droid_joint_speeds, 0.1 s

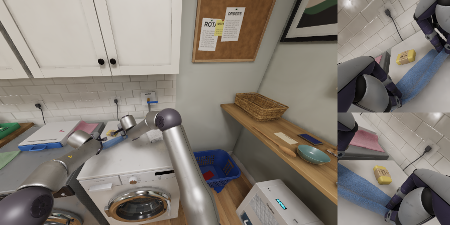R joints 2 39 96 -104 18 94, 704 -267 60, 16 -2 -99, 98 -14 16, 2, tips 17 38 137, 23 55 138, 5 59 138, -12 53 134. L joints -30 64 62 -54 25 47, 719 -112 59, 15 -6 -99, -93 34 -16, 0, tips 16 -42 137, 23 -55 138, 6 -56 138, -12 -52 134. Camera 34 -63 619, 61 -61 -51, -70 -71 0

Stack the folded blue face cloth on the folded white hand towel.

[0.00, 0.00, 0.00, 0.00, 0.00, 0.00, 1.00, 0.000, 0.000, 0.000, 0.000, 0.000, 0.000, 0.000, 0.000, 0.000, 0.000, 0.000, 0.000, 0.00, 0.00, 0.00, 0.00, 0.00, 0.00, 1.00, 0.000, 0.000, 0.000, 0.000, 0.000, 0.000, 0.000, 0.000, 0.000, 0.000, 0.000, 0.000]
